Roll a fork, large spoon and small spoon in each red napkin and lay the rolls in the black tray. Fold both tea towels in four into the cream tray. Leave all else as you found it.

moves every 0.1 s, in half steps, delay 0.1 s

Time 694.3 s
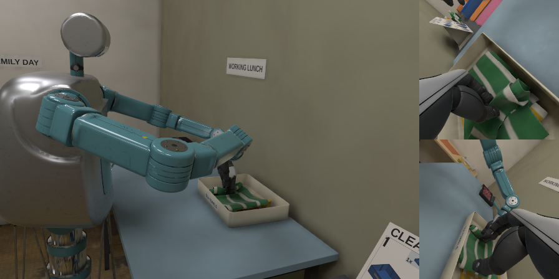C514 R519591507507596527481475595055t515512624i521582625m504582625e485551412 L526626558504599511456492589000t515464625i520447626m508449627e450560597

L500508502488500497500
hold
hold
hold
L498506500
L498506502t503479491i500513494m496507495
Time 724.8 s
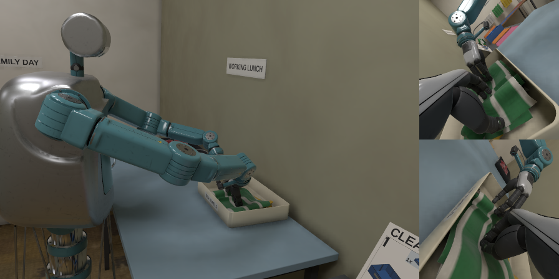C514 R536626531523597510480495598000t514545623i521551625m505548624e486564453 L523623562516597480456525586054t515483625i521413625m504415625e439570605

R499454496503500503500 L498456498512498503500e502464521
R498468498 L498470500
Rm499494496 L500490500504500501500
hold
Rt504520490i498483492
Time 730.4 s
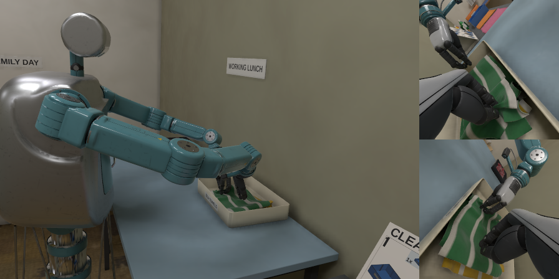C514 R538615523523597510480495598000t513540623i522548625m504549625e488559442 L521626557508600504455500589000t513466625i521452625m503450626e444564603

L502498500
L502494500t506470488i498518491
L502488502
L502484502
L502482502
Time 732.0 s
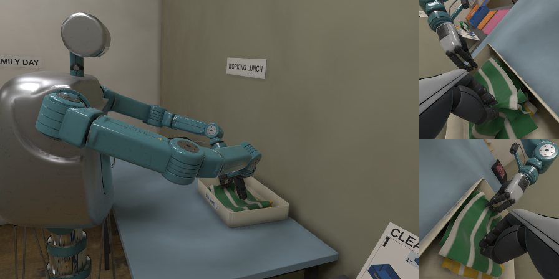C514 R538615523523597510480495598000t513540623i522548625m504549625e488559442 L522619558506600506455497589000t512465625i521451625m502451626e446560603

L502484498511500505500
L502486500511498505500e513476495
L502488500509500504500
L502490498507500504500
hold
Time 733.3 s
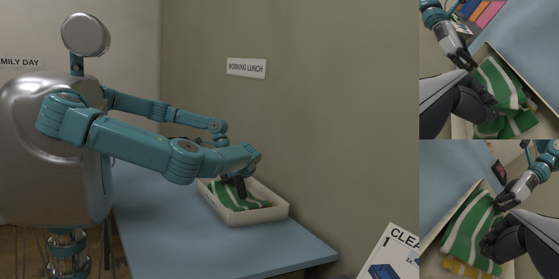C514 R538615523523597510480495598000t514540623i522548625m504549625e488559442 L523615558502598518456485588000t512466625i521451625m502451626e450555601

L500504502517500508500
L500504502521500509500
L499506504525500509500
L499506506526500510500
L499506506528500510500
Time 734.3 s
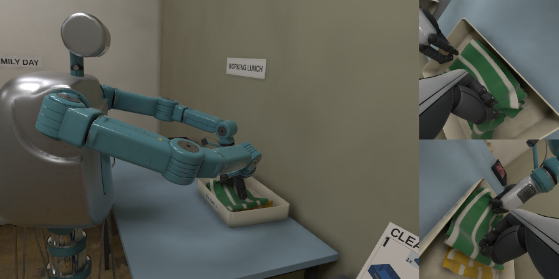C514 R538615523523597510480495598000t514540623i522548625m504549625e488559442 L522618562487583554462445575000t512466625i521452625m502451626e459550585

L500502502511500505500
hold
Ri500501500
hold
hold
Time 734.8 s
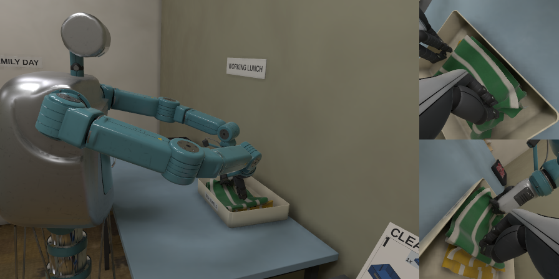C514 R538615523523597510480495598000t514540623i522548625m504549625e488559442 L522618562484578561464438570000t512466625i521452625m502451626e461550581

hold
L500504500
L500510502
Rt501502499 L500516500
L500518500
L500522498
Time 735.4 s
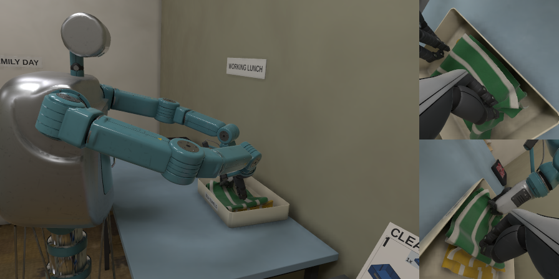C514 R538615523523597510480495598000t514540623i522548625m504549625e488559442 L522620562484578561464438570000t512466625i521452625m502451626e461551581

Rt500502499i500502500 L500524498496500499500
L501518494495500497500
L504510491491500496500
L505506489491500496500
L504504491491500496500
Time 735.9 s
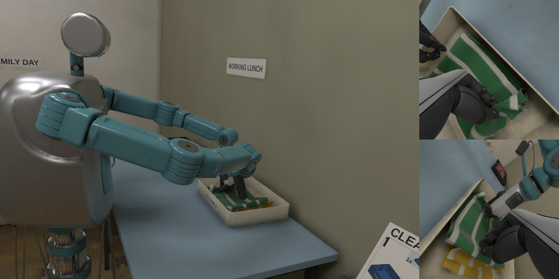C514 R538615523523597510480495598000t513540623i522548625m504549625e488559442 L522625560486582556463443573000t512466625i521452625m502451626e460554581

L504502491489500495500
L504500493489500495500
L504500493491500496500
L502500492491500496500
L501500494490500498500
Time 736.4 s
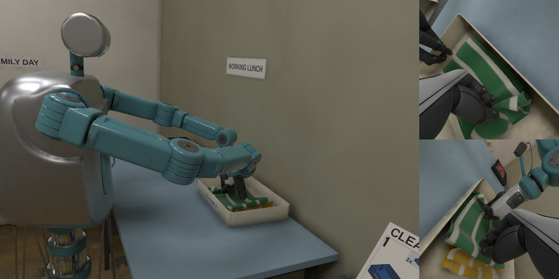C514 R538615523523597510480495598000t513540623i522548625m504549625e488559442 L523625558489586549461451578000t513466625i521452625m502451626e459555583

L501500496492500498500e498496510
L500500498495500497500
L500500498
L502500498498498500500
L500500498
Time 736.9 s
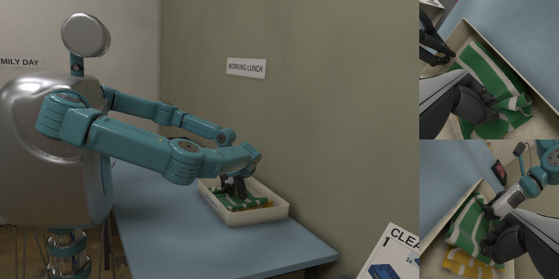C514 R538615523523597510480495598000t513540623i522548625m504549625e489559442 L524625557491589545460456580000t513466625i521452625m502451626e458555586

L500500500
hold
hold
R500500502 L500500500496500499500
R499502504 L500498502495500497500t505476491i498513494m503506496
R499504506 L500498502491500496500t503491497i499498499m502495499
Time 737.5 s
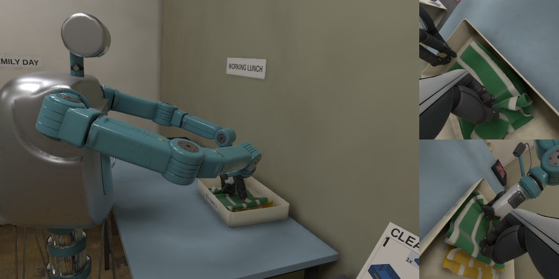C514 R538615524523597510480495598000t513540623i522548625m504549625e489559443 L524625557491590542459458581000t513465625i522451625m502451626e458555587

R496504507 L500498502487500495500t503504499i500486500m501486500
R496506509 L499498504483500494500t502507500i499482501m500485500
R495506511i501503500 L497498503481500492500t502510500i500484500m501487500
R495506513t501502499 L497498503481500492500t500506500i500489500m501493500
R495506513 L497500503481500492500t500502500i500494499m500498500
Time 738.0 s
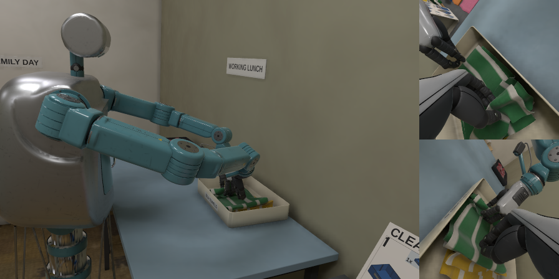C514 R537616526523597510480495598000t513540623i522548625m504549625e488560445 L523625557497596529457473586024t515472624i521433625m504434625e453557594

R495508513 L499500506479500491500m500501500
R495506513 L499500506479500491500t500497500i500497500m499500500
R495506513 L499500504479500491500t501490498i500504500m500502499
R495506511 L499498504479500491500t501483495i500510498m500504498
R495508511 L499500506481500494500t502477492i500516496m501507497
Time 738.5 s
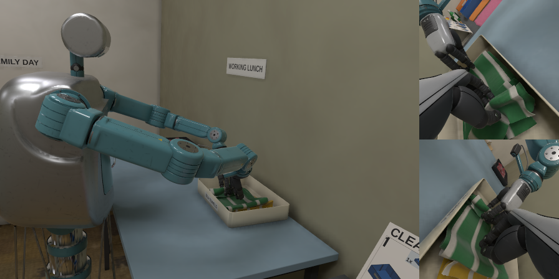C514 R535618530523597510480495598000t513540623i522548625m504549625e488561447 L523625558504599512455491589019t516467623i521432625m504435625e449561599

R495506513 L497500505481500494500t501484494i500511497
R493506513 L499502506479500493500t501495499i500504500m500502500
R493506513 L499502506479500493500t500501501i500501501
R495508513 L499502506479500493500t500503502i500499501m500500501
R495508513 L499502506481500494500t499504502
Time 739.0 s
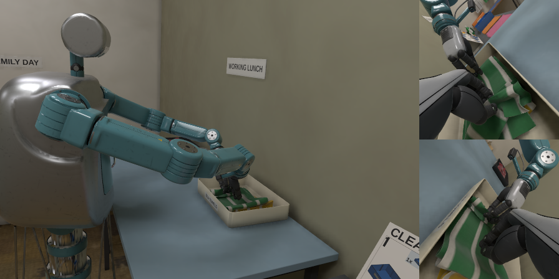C514 R534620533523597510480495598000t513540623i522548625m504549625e487562450 L523625558510599494455510589002t516456621i521440624m504439623e444566603

R495506511 L497504505483500494500t499504502i500498501m500500501
R496504509 L497506503487500495500t499504502
R497502505 L500512502493500496500t499511502i500497501m500497501
R497502503 L500516498t500511502i500497501m500496501
R500502502 L500512498t500509501
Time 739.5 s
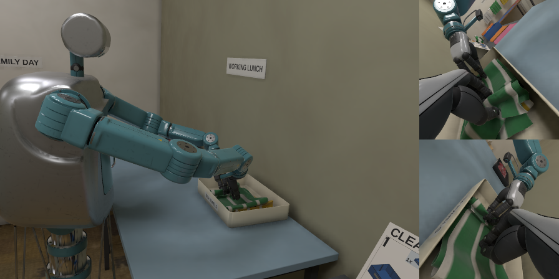C514 R533621535523597510480495598000t513540623i522548625m504549625e487562452 L523627559515597482456522587016t515467624i521436625m504437625e440571603

hold
Lt500504500m500497501
hold
hold
Lt500504501
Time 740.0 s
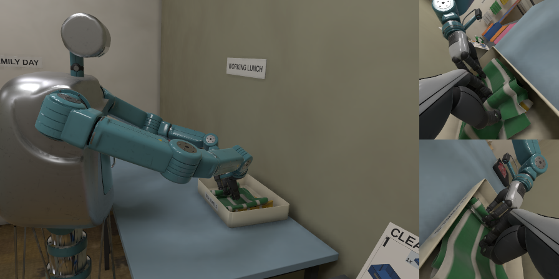C514 R533621535523597510480495598000t513540623i522548625m504549625e486562453 L523627559515597482456522587021t515471624i521435626m504434626e440571603

Lm500501500
hold
R499502504
R498506508
R495514511 Lt500504501
R495518511
R495522511 Lt500505501
R499524506
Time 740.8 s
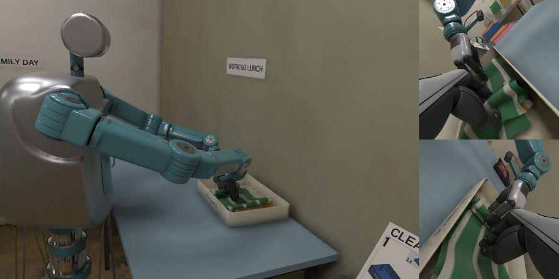C514 R532624537523597510480495598000t513540623i522548625m504549625e486563455 L523627559515597482456522587021t515471624i521435626m504435626e440571602

R497522503i500502501
R500516502
hold
R500504500t502509498i499495498m500496499
R500502500t503519494i498489495m501493497
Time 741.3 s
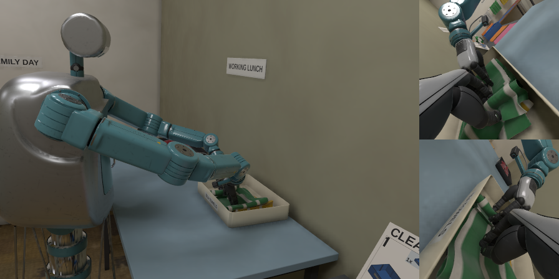C514 R532628538523597510480495598000t514541622i522550625m504549625e484566457 L523627559515597482456522587021t515471624i521435626m504435626e440571603

Rt504524490i498485492m501491495
hold
R502502498 Lt501505501
R503502497
R503502495t507521491i502483492m502492495
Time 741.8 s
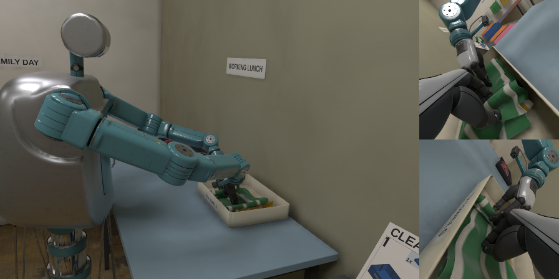C514 R532628538523597510480495598000t511545622i517550625m503548625e484566457 L523627559515597482456522587021t515471624i521435626m504435626e440571602

R504502493 Lt501505500
R504502491t506521491
R503502488e504494493
R505502489e504494493
R505502489 Lt500504501
